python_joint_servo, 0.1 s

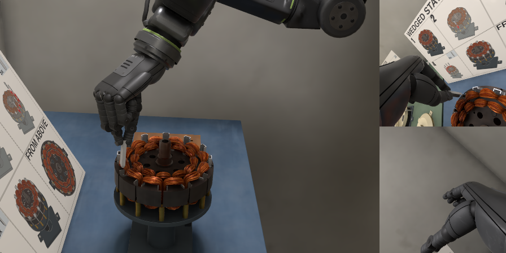R joints 4 0 -7 104 44 -14 50, 587 -83 389, 58 81 12, 81 -58 5, 81, tips 13 -10 103, 18 89 104, 3 90 105, -11 90 102, -24 88 86. L joints 85 42 -125 109 38 -80 117, 481 253 210, -8 16 -98, -83 -56 -2, 0, tips 12 -31 105, 14 -41 105, 5 -37 55, -8 -34 50, -18 -34 45. Torso joints 915. Base. Camera 363 899 572, 3 -89 -46, -100 -7 6
right.servo_j([0.075, -0.005, -0.126, 1.807, 0.772, -0.248, 0.873])
right.gripper.move(0.081)
right.move_thumb(0.013, -0.010, 0.103)
right.move_index(0.018, 0.089, 0.104)
right.move_middle(0.003, 0.090, 0.105)
right.move_ring(-0.011, 0.090, 0.102)
right.move_little(-0.024, 0.088, 0.086)
left.servo_j([1.486, 0.733, -2.183, 1.895, 0.662, -1.395, 2.049])
left.gripper.move(0.000)
left.move_thumb(0.012, -0.031, 0.105)
left.move_index(0.014, -0.041, 0.105)
left.move_middle(0.005, -0.037, 0.055)
left.move_ring(-0.008, -0.034, 0.050)
left.move_little(-0.018, -0.034, 0.045)
torso.move(0.915)
base.move(0.000, 0.000, 0.000)

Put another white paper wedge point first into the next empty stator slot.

right.servo_j([0.074, -0.001, -0.129, 1.804, 0.776, -0.242, 0.872])
left.servo_j([1.468, 0.728, -2.180, 1.881, 0.651, -1.396, 2.055])
left.move_thumb(0.014, -0.039, 0.102)
left.move_index(0.015, -0.036, 0.103)
left.move_middle(0.005, -0.037, 0.056)
torso.move(0.916)
